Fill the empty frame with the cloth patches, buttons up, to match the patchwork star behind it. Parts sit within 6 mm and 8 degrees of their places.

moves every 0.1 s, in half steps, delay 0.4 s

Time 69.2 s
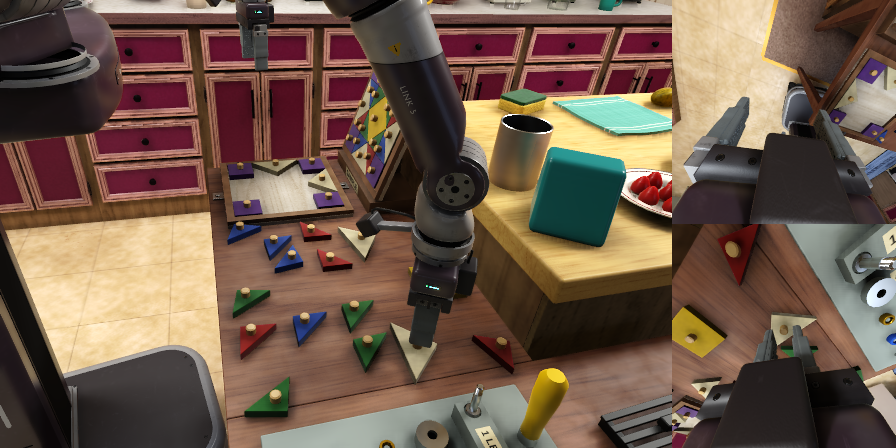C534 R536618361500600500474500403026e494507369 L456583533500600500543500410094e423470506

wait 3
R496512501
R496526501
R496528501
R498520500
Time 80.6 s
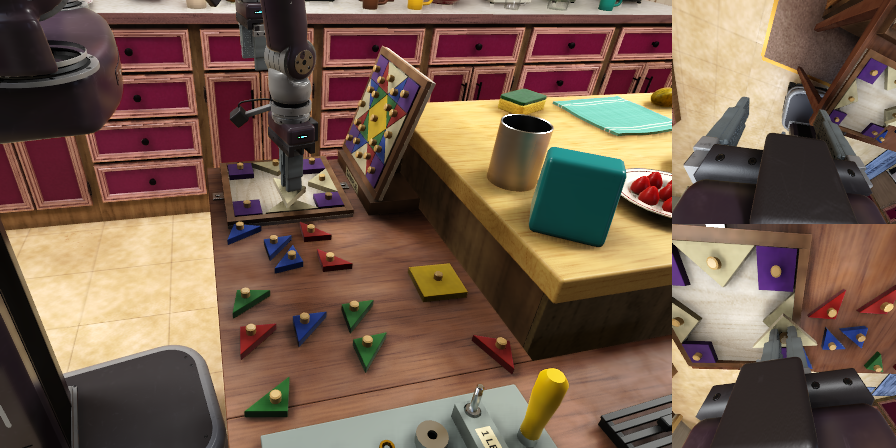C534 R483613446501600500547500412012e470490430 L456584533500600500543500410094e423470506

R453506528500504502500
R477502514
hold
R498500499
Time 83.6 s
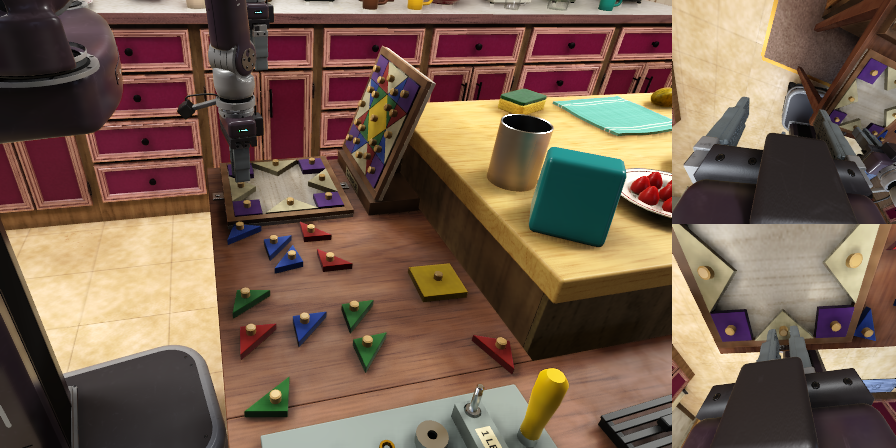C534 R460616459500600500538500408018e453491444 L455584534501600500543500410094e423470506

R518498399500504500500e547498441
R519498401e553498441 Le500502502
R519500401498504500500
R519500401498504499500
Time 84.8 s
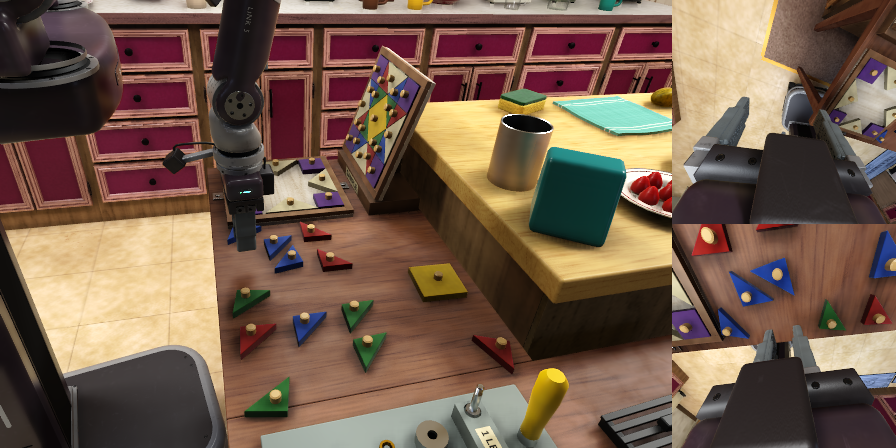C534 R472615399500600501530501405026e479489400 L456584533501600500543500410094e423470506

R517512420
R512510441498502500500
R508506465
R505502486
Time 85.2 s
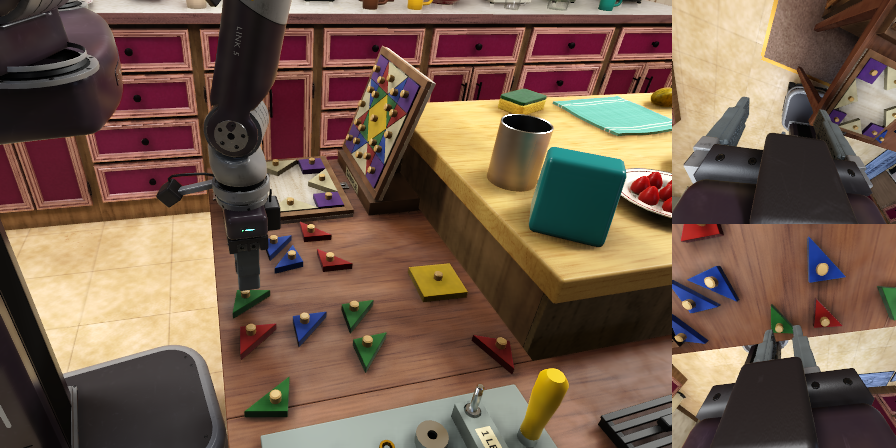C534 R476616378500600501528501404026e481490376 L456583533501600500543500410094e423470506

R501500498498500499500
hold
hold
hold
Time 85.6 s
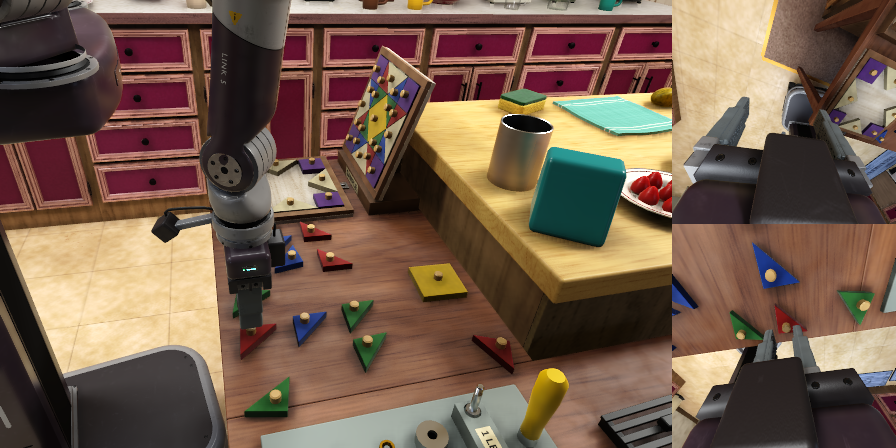C534 R479618364500600501526501403026e479492363 L456583533501600500543500410094e423470506

hold
hold
hold
hold
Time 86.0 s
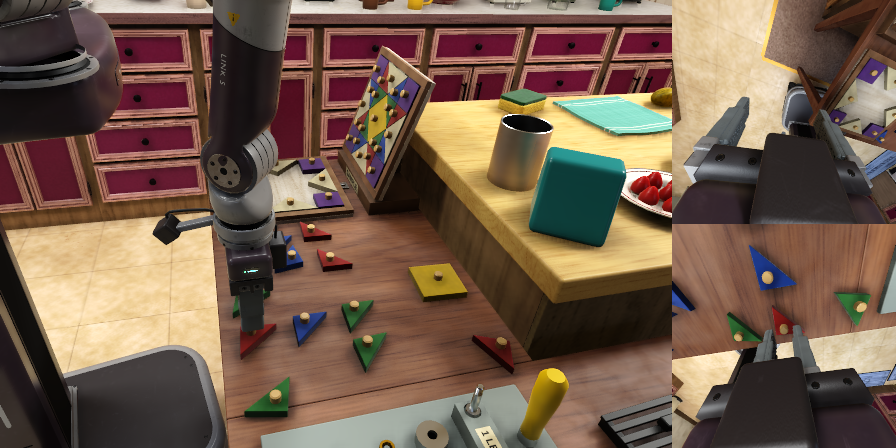C534 R479618364500600500526500403026e479492364 L456583533501600500543500410094e423470506

R497514503
R497528503
R498528500
R496522499
R496512499
R498502500
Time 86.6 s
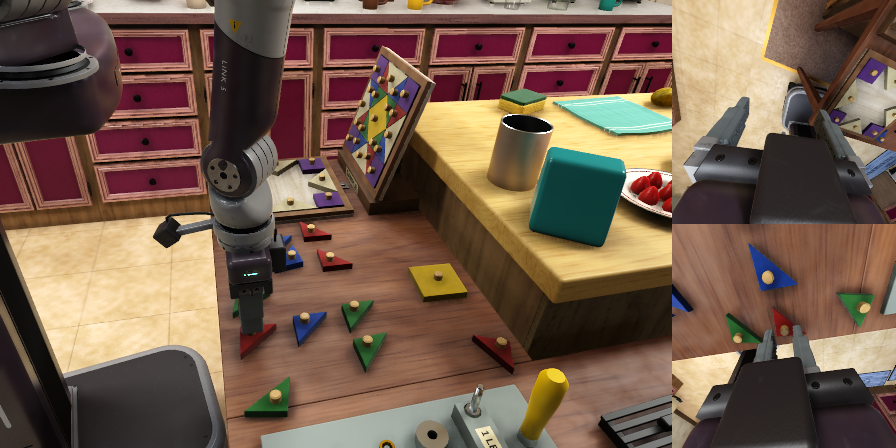C534 R479621364500600500526500403026e480494364 L456583533501600500543500410094e423470506

hold
hold
R498498500500500500474
hold
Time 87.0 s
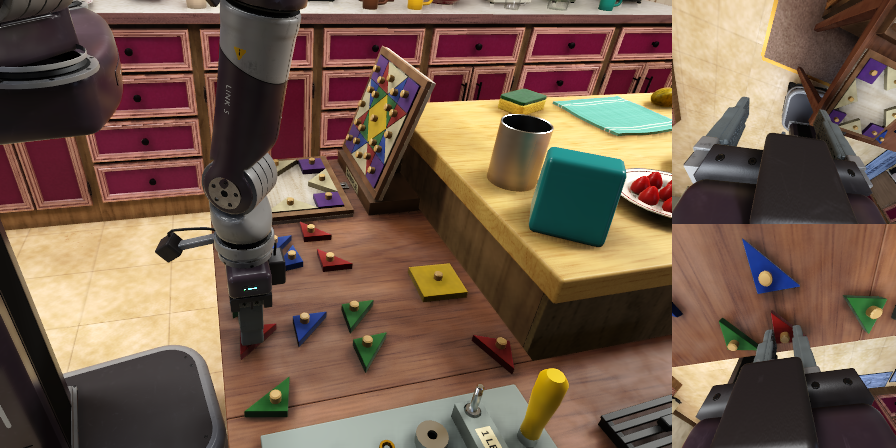C534 R479625364500600500526500403026e481499363 L456583533501600500543500410094e423470506

hold
hold
R500494498
R500474498
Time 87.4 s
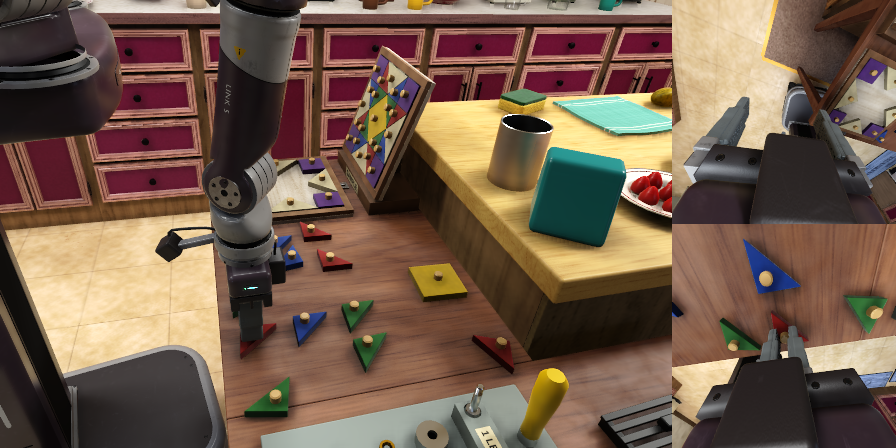C534 R479625364500600500526500403012e481499363 L456583533501600500543500410094e423470506

R499454504
R499456523
R503466545
R507474570
R509478593502498500500
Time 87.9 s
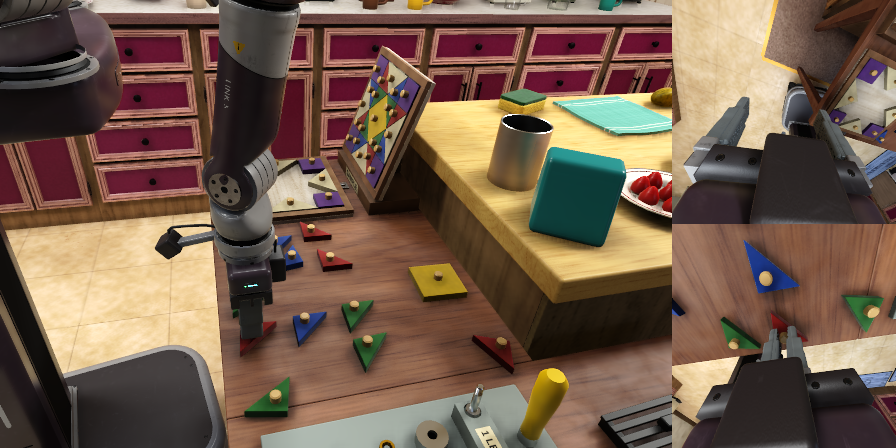C534 R479623364500600500526500403012e481496363 L456583533500600500543500410094e423470506

R511486602502496500500
R510494605
R510498605502498500500
R510500605502498500500
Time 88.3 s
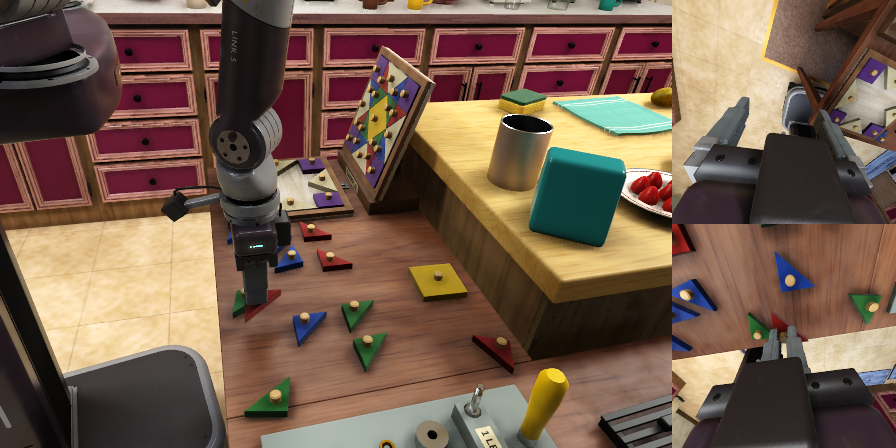C534 R480615374500600499526499403012e480488374 L456583533500600500543500410094e423470506

R511500602e496502592 Le500504500
R511500604502498500500e499502589 Le500504500
R511500604e483506580
R513500604502498500500e467510566 Le498502499
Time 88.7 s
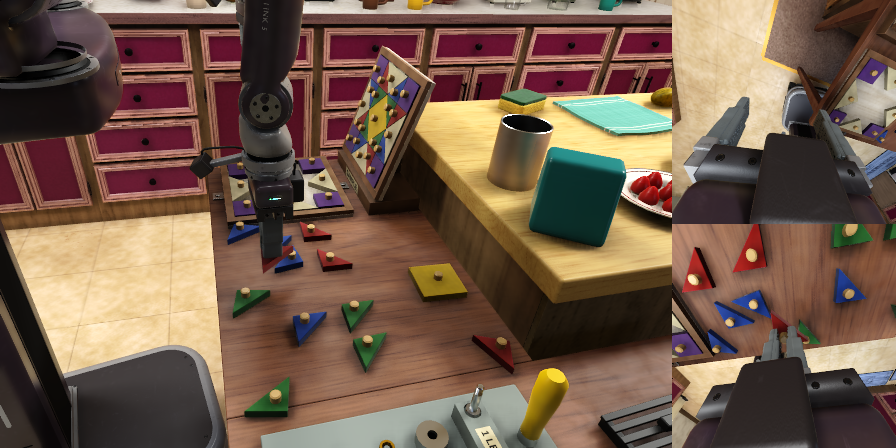C534 R483613397500600499528499404012e480487397 L456584533500600500543500410094e423470506

R511498604500496500500e466512562
R512496606e469514559 Le502498501
R512500608502498500500
R512500606502498500500
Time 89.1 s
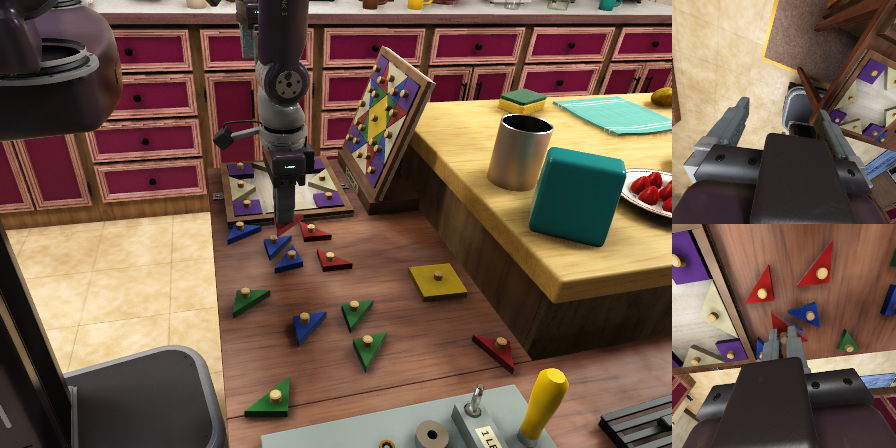C534 R485613420500600500529500404012e478487416 L456584533501600500543500410094e423471506

R512500606502498500500
R511502604502498500500
R511506602502498500500
R511508594502498500500
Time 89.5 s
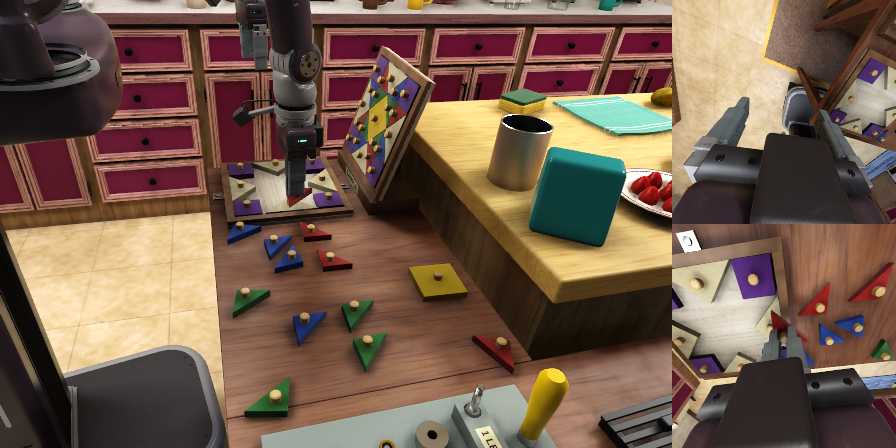C534 R488613444500600499531499405012e471490429 L456584533501600500543500410094e423471506

R508508574502498500500
R506506550
R504502524
R501500506
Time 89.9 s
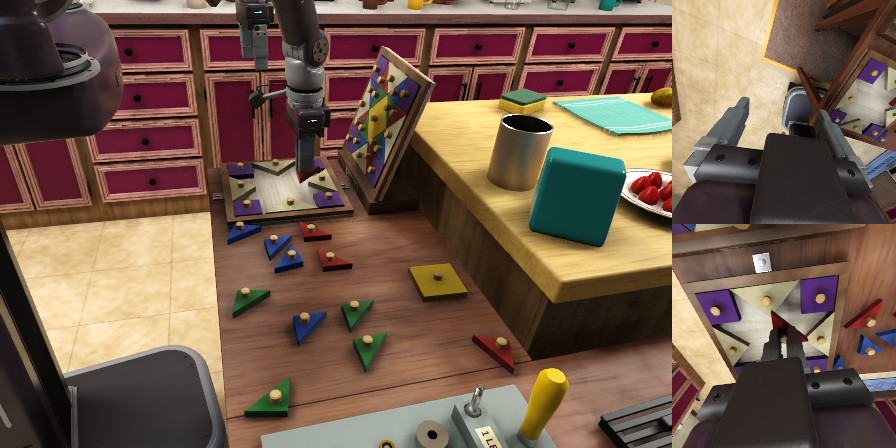C534 R491613467500600499532499405012e467498440 L456584534501600500543500410094e423471506

hold
hold
hold
hold
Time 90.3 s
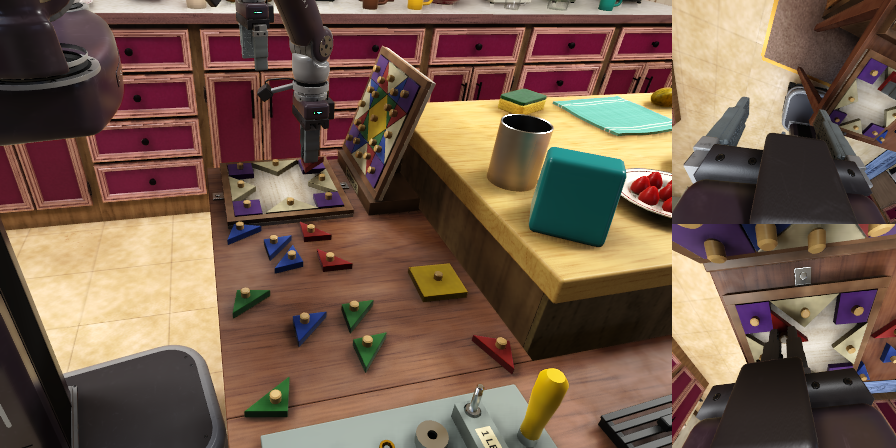C534 R492615479500600499533500406012e465504444 L456584534501600500543500410094e423470506

hold
R499498496
hold
R499498496
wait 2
R497512497500498500500
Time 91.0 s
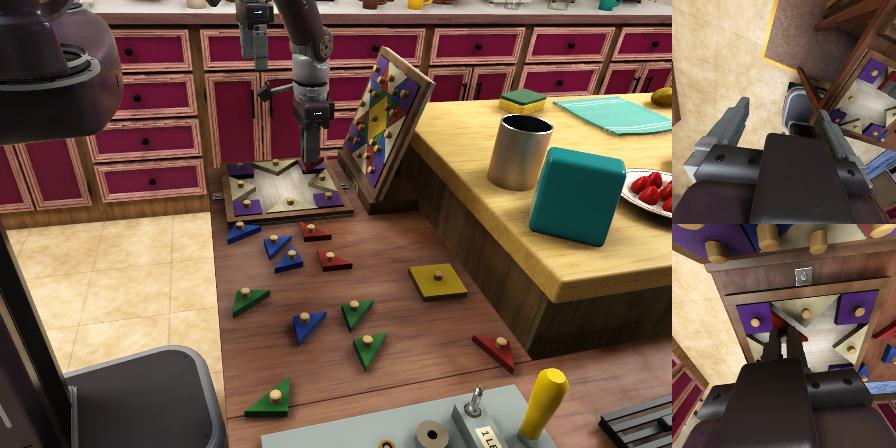C534 R492615479500600500533500406012e465504444 L456584534501600500543500410094e423471506

R497524497
R497526497502498500500
R500522498
R504516501
R507510502
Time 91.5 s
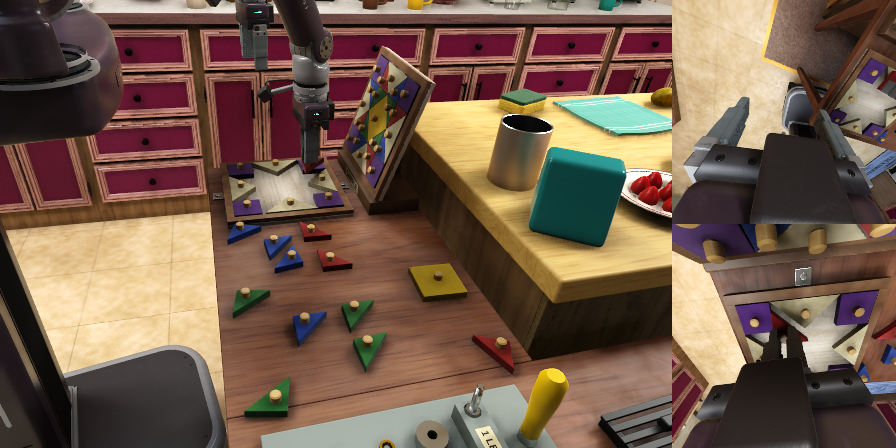C534 R492617479500600500534500406012e466506445 L456584534501600500543500410094e423471506

R505506503
hold
hold
R500500498500500500510
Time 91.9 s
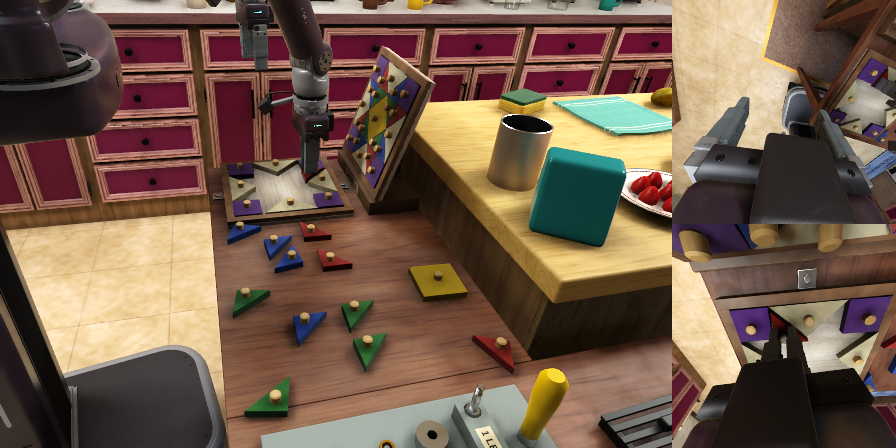C534 R492622479500600500535500406012e466511445 L456584534501600500543500410094e423471506

R500500498500500500506
hold
hold
R498494499
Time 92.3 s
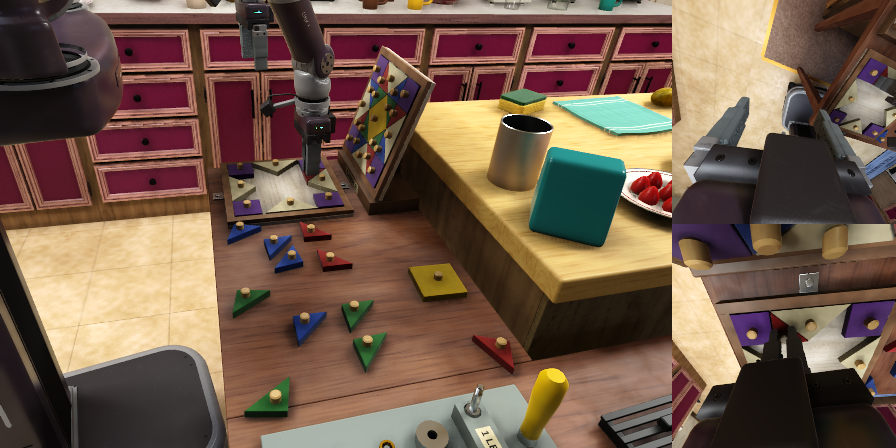C534 R493622479500600500535500406012e466511445 L456584533501600500543500410094e423471506

R498474499
R499454494
R500460475500502500500
R502478452
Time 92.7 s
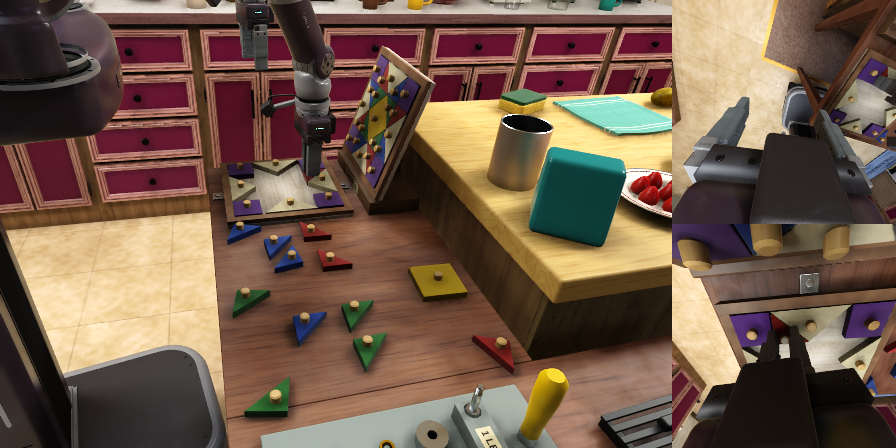C534 R493622480500600500535500406018e466511445 L456584534501600500543500410094e423471506

R504492427500504500500
R504496408500504500508
R504498400498504500500
R506498400498506500500
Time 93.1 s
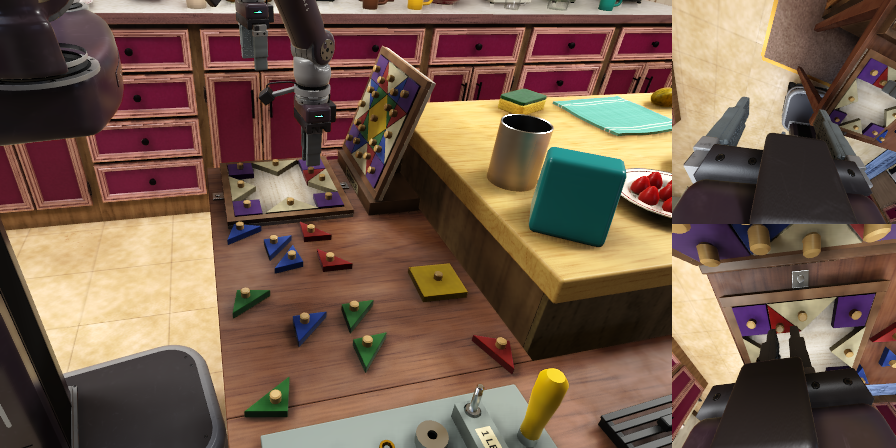C534 R493615476500600500534500406018e466504444 L455584534501600500543500410094e423471506

R506500400
R504504400500504500500
R503508404500506500500
R505510410
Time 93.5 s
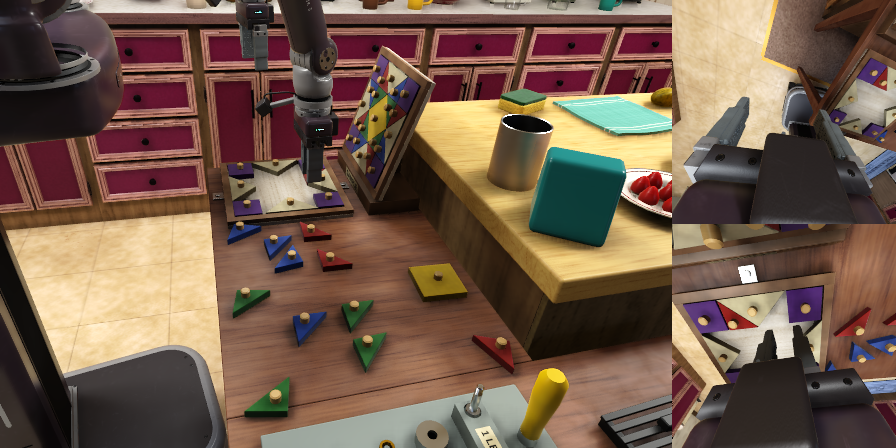C534 R494615457500600500531500405026e470497435 L456584533501600500543500410094e423471506

R503510429498504500500
R501508452
R500504475
hold
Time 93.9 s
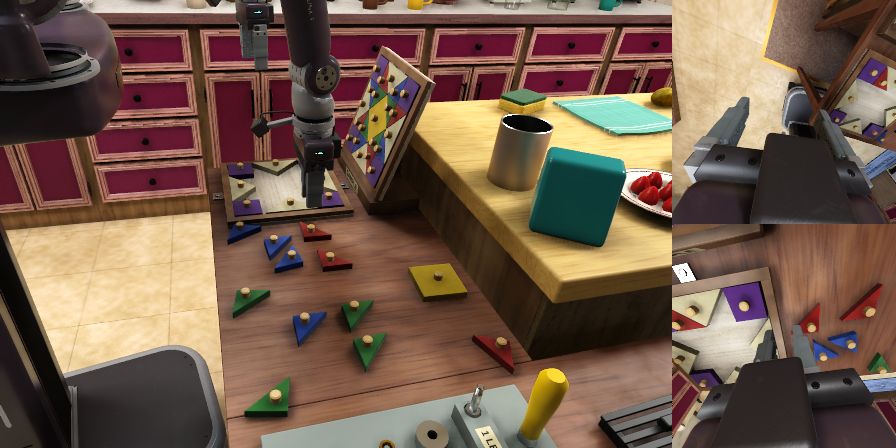C534 R496617433500600501527501404026e478494421 L456584533501600500543500410094e423471506

R500500498
hold
hold
hold
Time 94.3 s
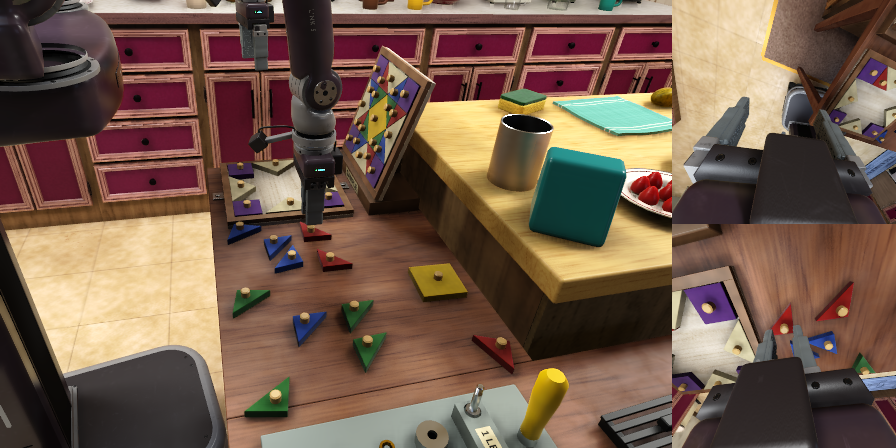C534 R496618427500600500526500403026e480494417 L456583533501600500543500410094e423471506

R498514499
R498528499
R500530498
R498522499
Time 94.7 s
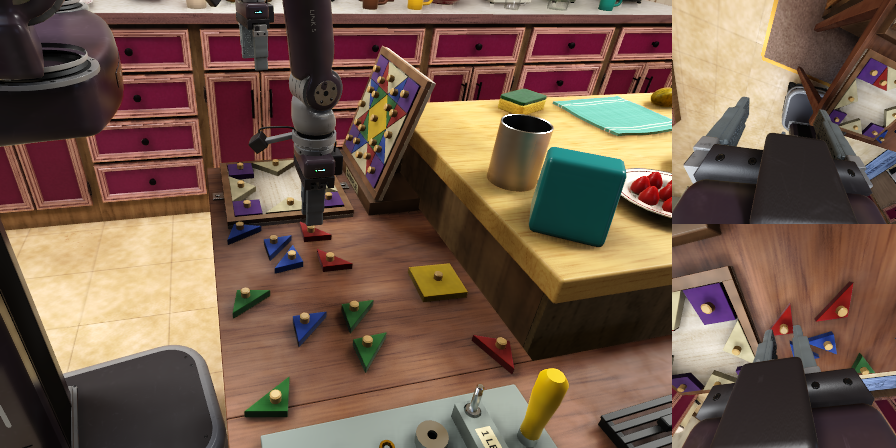C534 R496618427500600500526500403026e480495417 L456584533501600500543500410094e423471506

R498512499
hold
hold
hold
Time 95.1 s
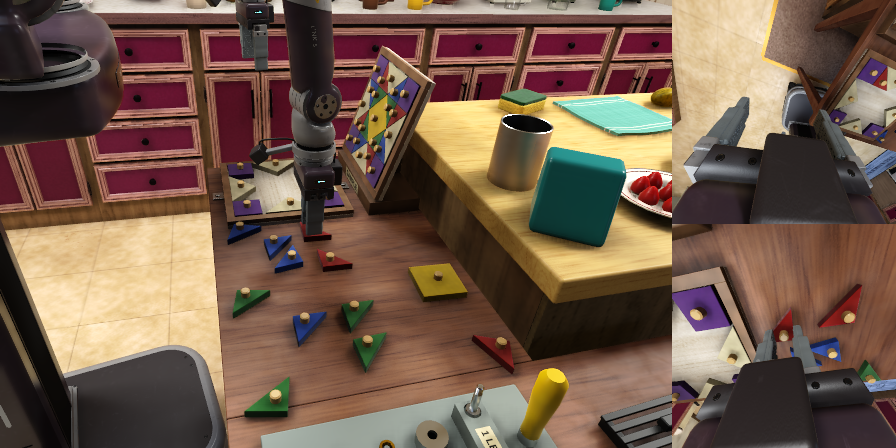C534 R496624427500600500526500403026e481499418 L456584533501600500543500410094e423471506

R498498499500500500474
hold
hold
hold
R500486500
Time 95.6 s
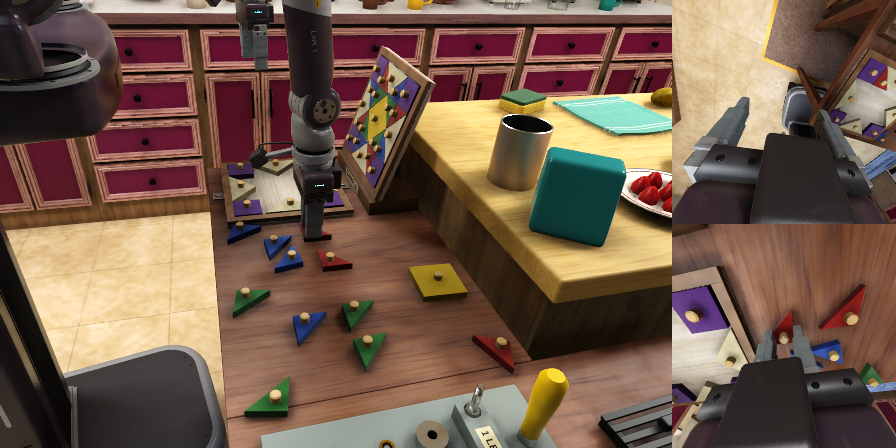C534 R496625427500600500526500403026e481501418 L456583533501600500543500410094e423471506

R500462500
R494452508
R485462522
R476472543
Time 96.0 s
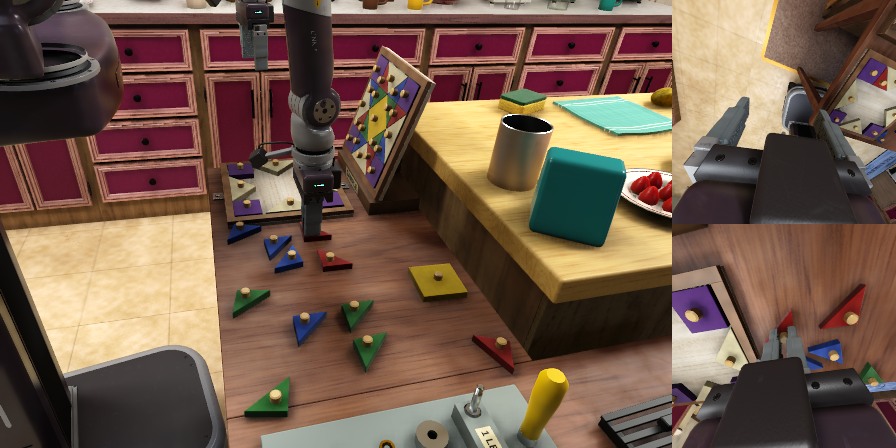C534 R496624427500600500526500403012e481500418 L456584533501600500543500410094e423471506

R464474563500498500500
R457480575
R454490579502498500500
R454496581
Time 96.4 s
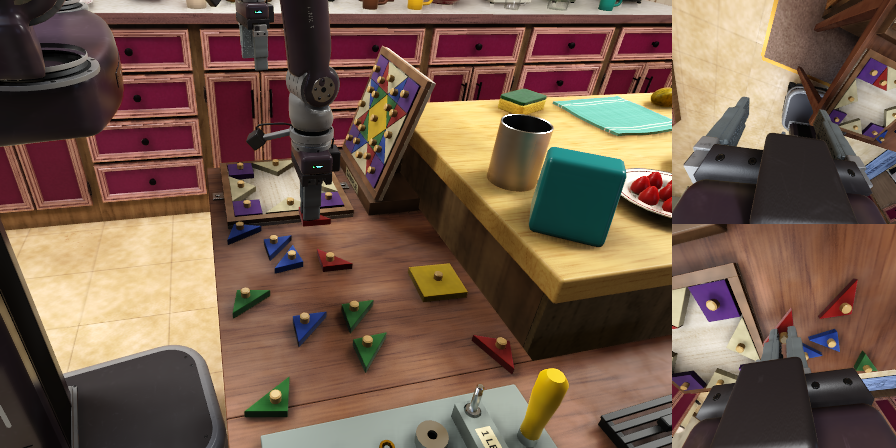C534 R495617429500600500526500403012e478493419 L456583533501600500543500410094e423471506

R454498581500498502500
R454500579500496502500
R454502579
R454506579
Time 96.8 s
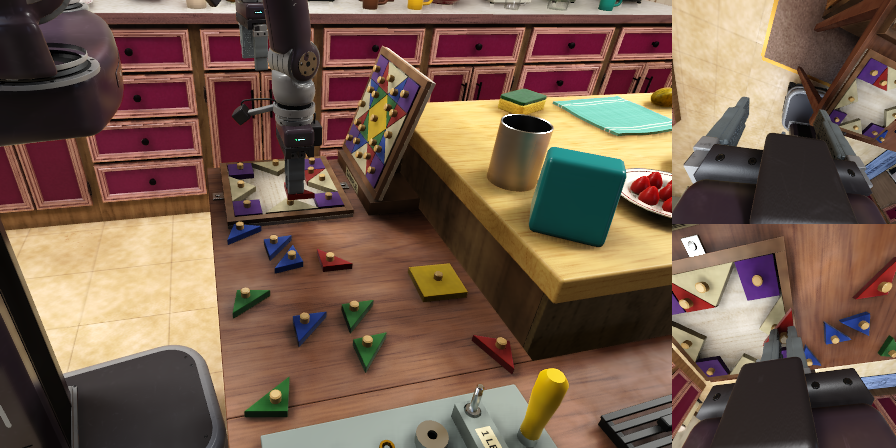C534 R486613445501600499527499404012e469490430 L456584534500600500543500410094e423471506

R455508577502498500500
R463506565
R473506548
R484504529
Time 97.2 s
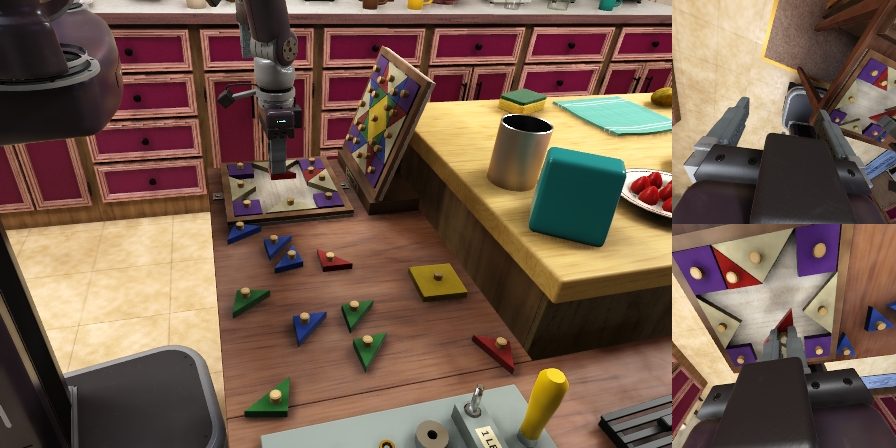C534 R476613463500600499529499404012e460492441 L456584534501600500543500410094e423471506

R492502510502500501500
hold
hold
hold
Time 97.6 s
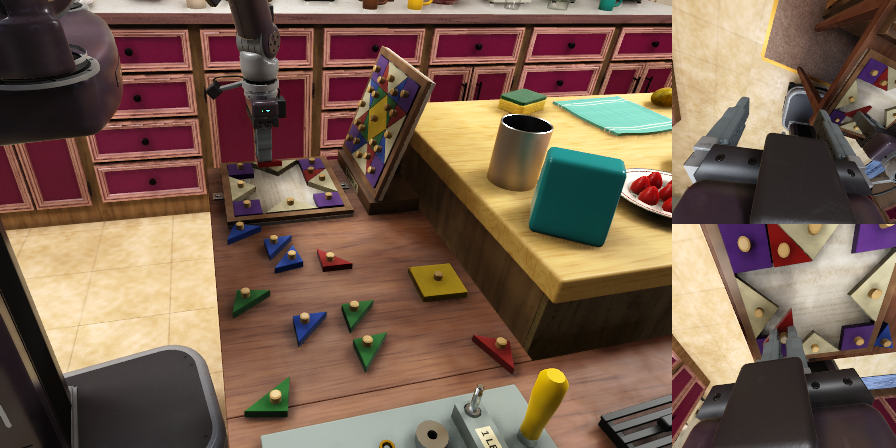C534 R467615478501600499530499405012e452497449 L456584534501600500543500410094e423471506

hold
R499512496
R497524497
R497526497
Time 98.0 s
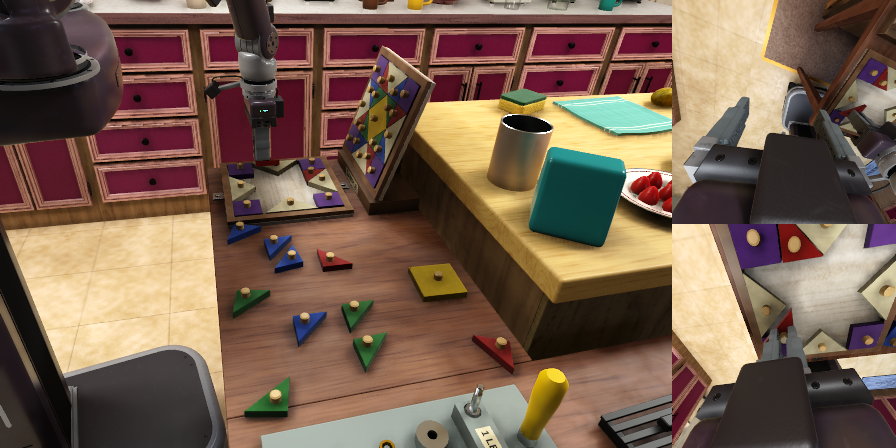C534 R467615479500600500530500405012e452497449 L456584533501600500543500410094e423471506

R498522499
R495518503
R492512508
R493506504
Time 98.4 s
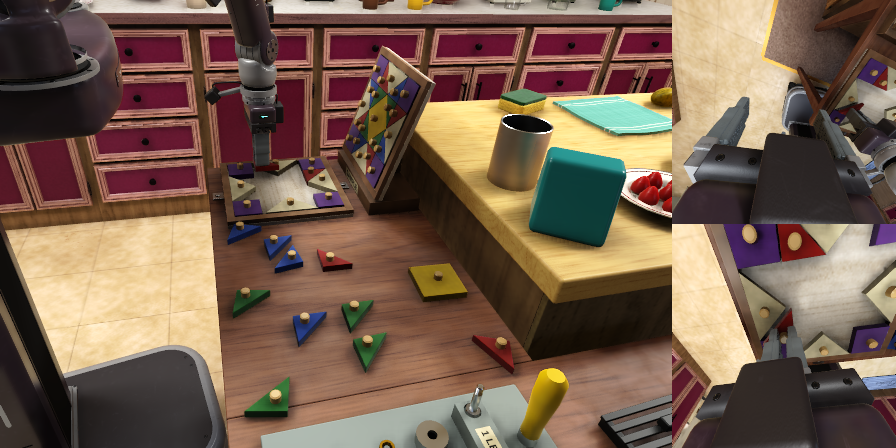C534 R467618479500600500530500405012e452500449 L456584534501600500543500410094e423471506

hold
R500500498
hold
hold
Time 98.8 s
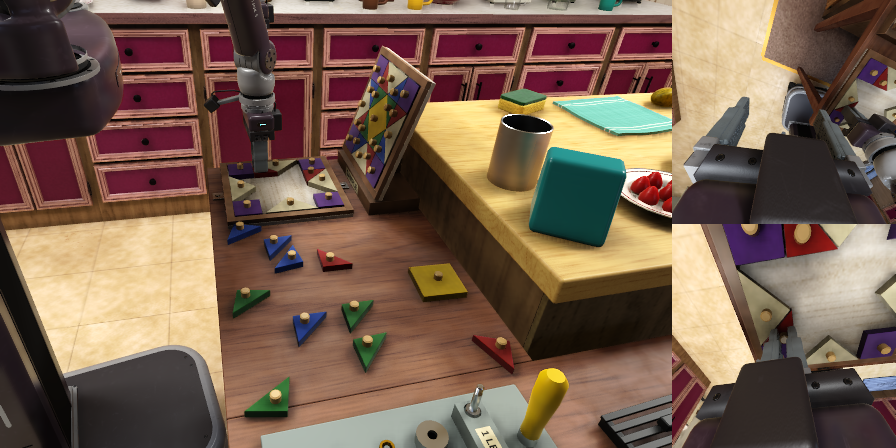C534 R466622480500600500530500405012e452504451 L456584534501600500543500410094e423471506

R500500498500500500510
R500500498500500500506
hold
hold
R500484498
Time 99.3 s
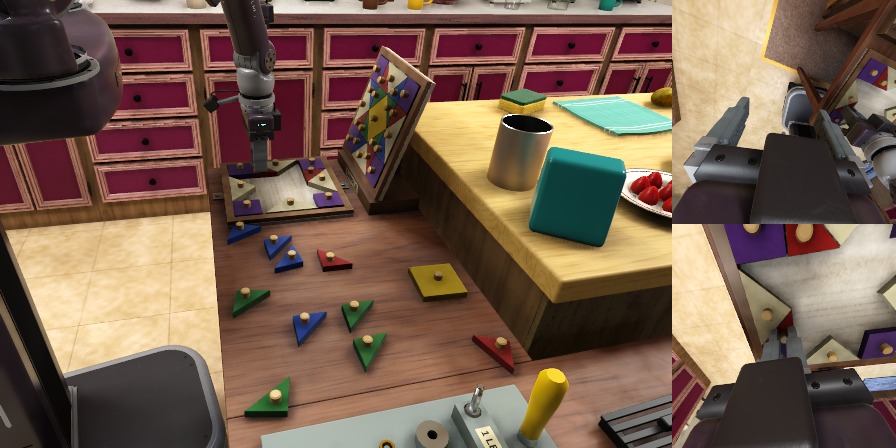C534 R465622480500600500530500405012e451504451 L456584534501600500543500410094e423471506

R500462498
R507456488500502500500
R521470470500506498500
R541484449501508498500
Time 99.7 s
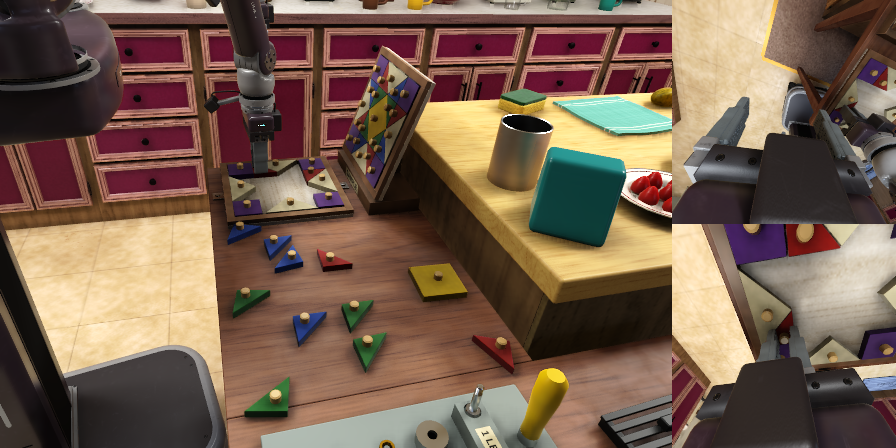C534 R466623480500600500530500405018e451505451 L456584534501600500543500410094e423471506

R556494428501510498500
R566496418501512496508
R568498417499514496500
R568498417499514496500
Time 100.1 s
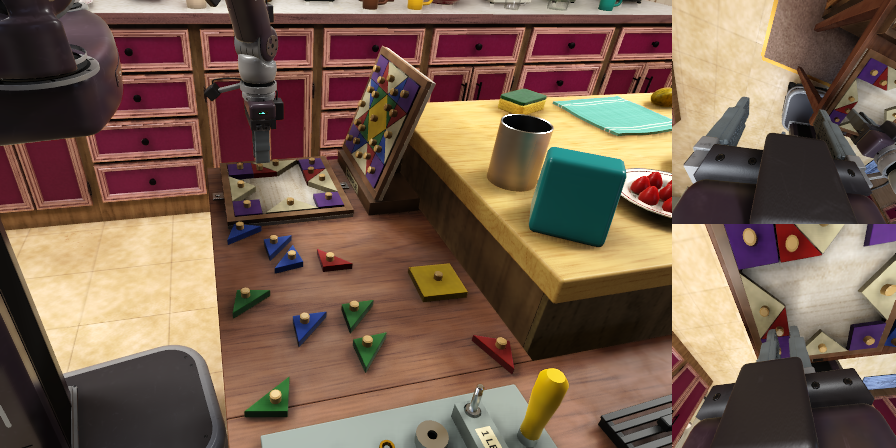C534 R468615477501600500528500404018e452498448 L455584534501600500543500410094e423471506

R566498416499512496500
R568498417501512496500
R568498417499514496500
R569498415499514496500
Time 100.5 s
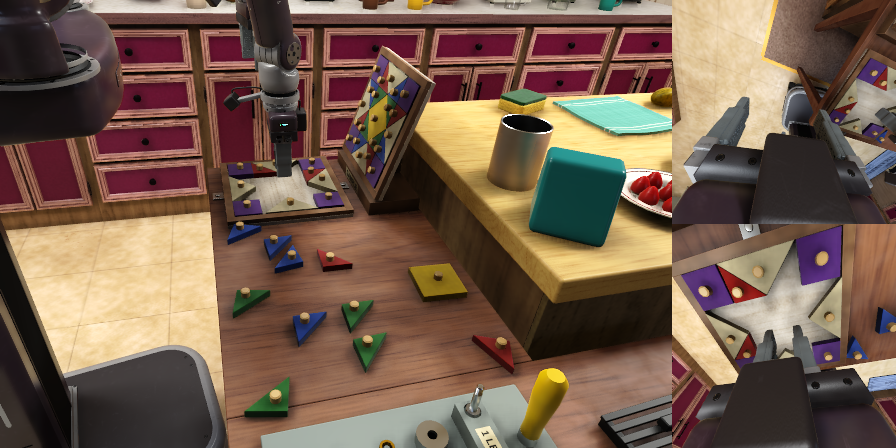C534 R482615461503600501519501402026e463494439 L456584533501600500543500410094e423471506

R570498417499512494500
R570498417499514494500
R570498417499514496500
R569498415499512496500
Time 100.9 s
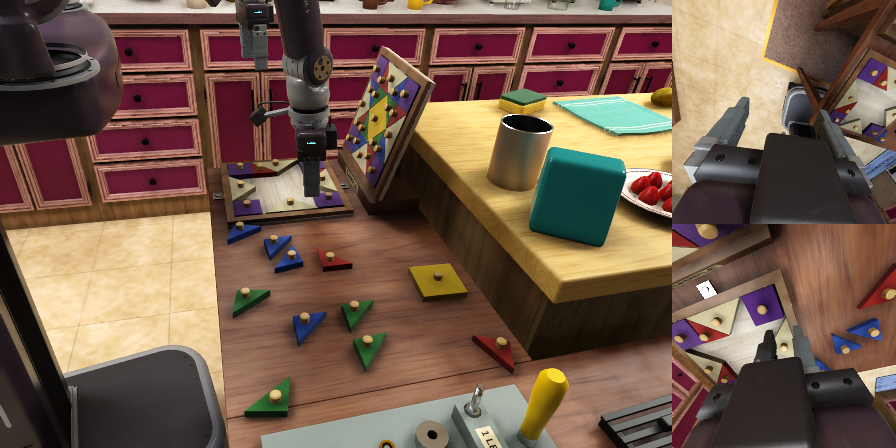C534 R497615443505600501509501400026e474493427 L456584533501600500543500410094e423471506

R569498415499514494500
R570498417499514494500
R570498417499514494500
R570498417499512494500
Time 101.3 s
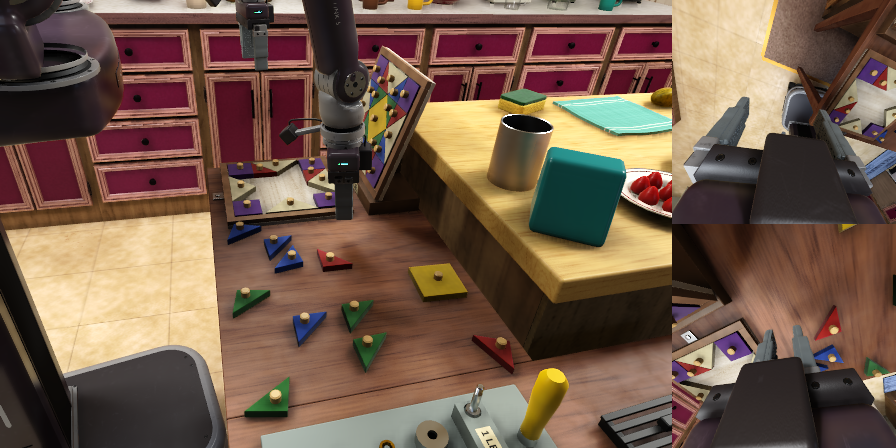C534 R514614422508600500498501400026e485495409 L456584533501600500543500410094e423471506

R569498415497512497500
R569498415497514497500
R568500417499514494500
R568500417499514494500
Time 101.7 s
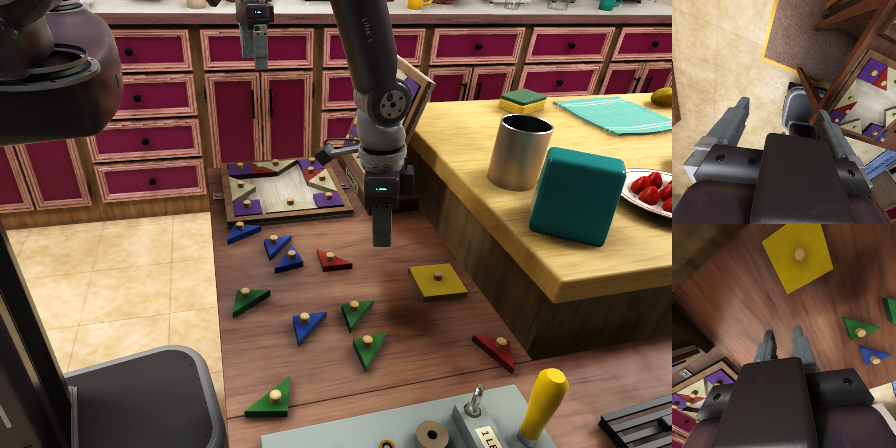C534 R530614404511599499488501401026e490498396 L456583533501600500543500410094e423471506

R570500417497514495500
R568502417497512495500
R565506420499512496500
R555508433499512496500
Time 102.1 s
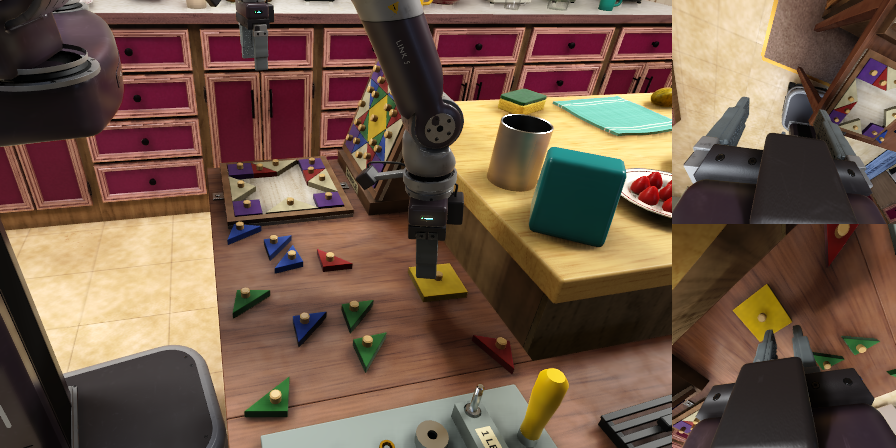C534 R543614388513599498479501402026e493503387 L456583533501600500543500410094e423471506

R539508451497508497500
R523504469497504497500
hold
R502498500
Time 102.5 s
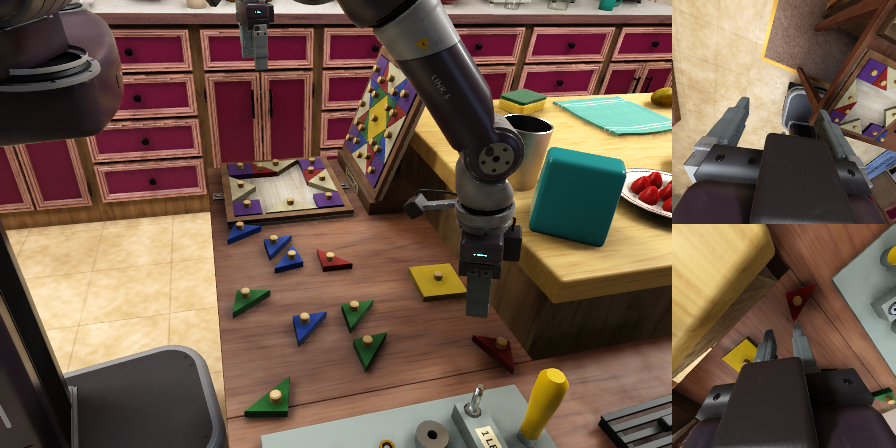C534 R558615370515599496470500405026e496514377 L456583533501600500543500410094e423470506

hold
hold
R498498500
hold
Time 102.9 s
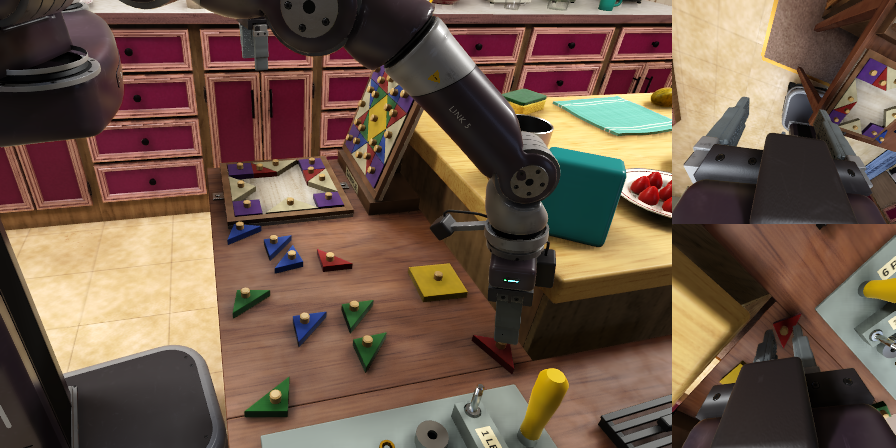C534 R564617363516599494466500406026e497523374 L456583533501600500543500410094e423470506

hold
hold
hold
R497496503
R495496503
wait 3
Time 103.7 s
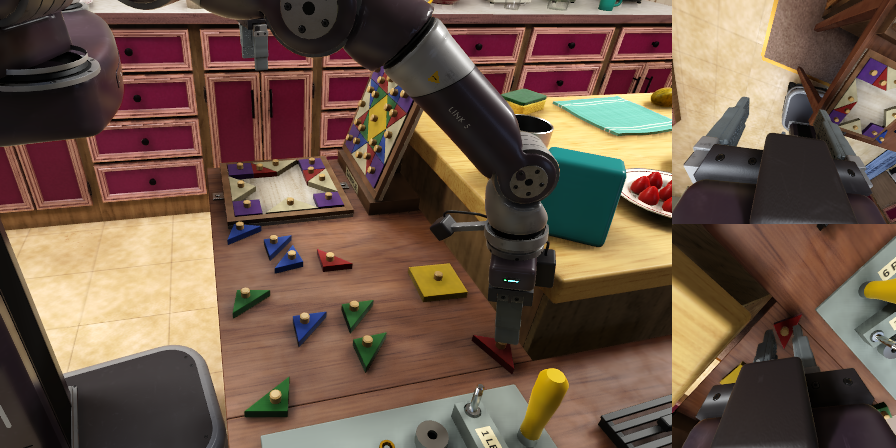C534 R564617363516598494466500406026e497523374 L456583533500600500543500410094e423471506

R498514500
R498530500
R496530499
R498520499
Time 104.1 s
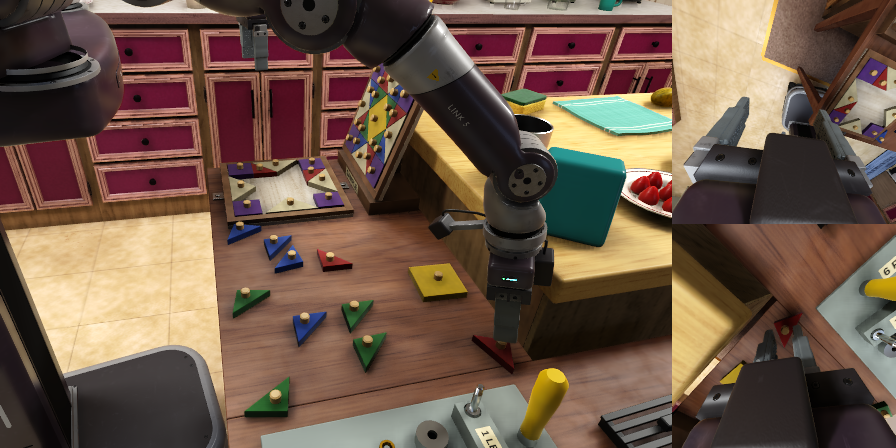C534 R564617363516598494466500406026e497522374 L456583533500600500543500410094e423471506

R498510500
R496502501
hold
hold
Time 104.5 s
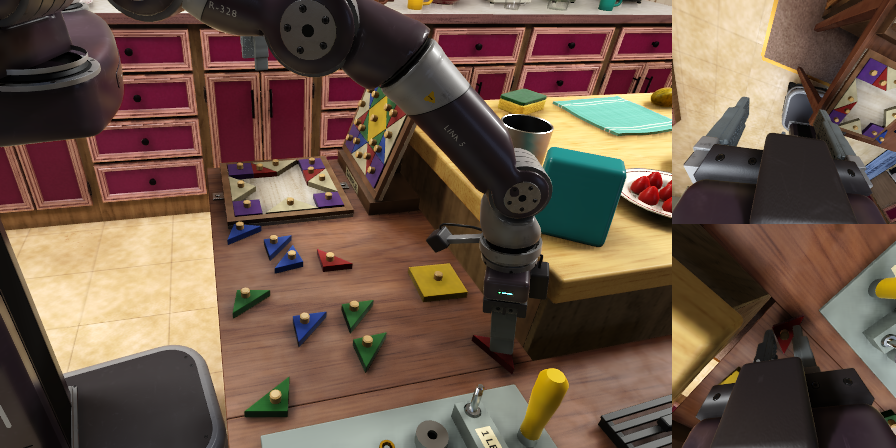C534 R564622363516599494466500406026e497527374 L456583533500600500543500410094e423471506

R498498500500500500474
hold
hold
hold
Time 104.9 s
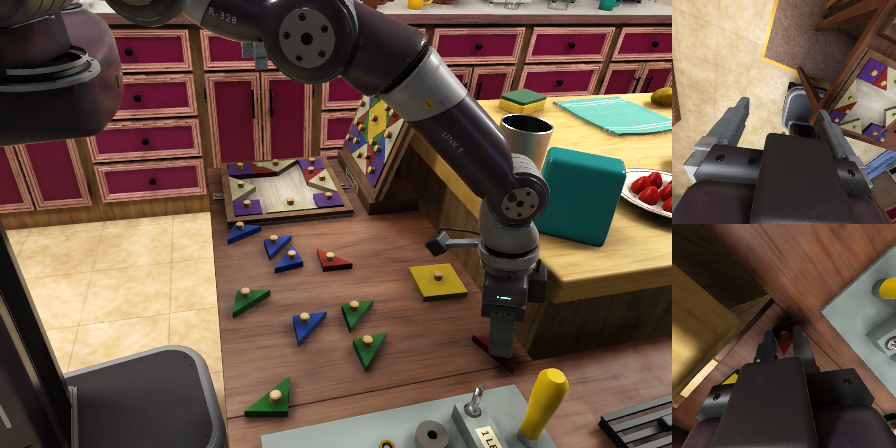C534 R564623363516598494466500406026e497529374 L456583533501600500543500410094e423470506

R498494500
R498472500
R495452503
R482454519500498500500
R470464536500496500500
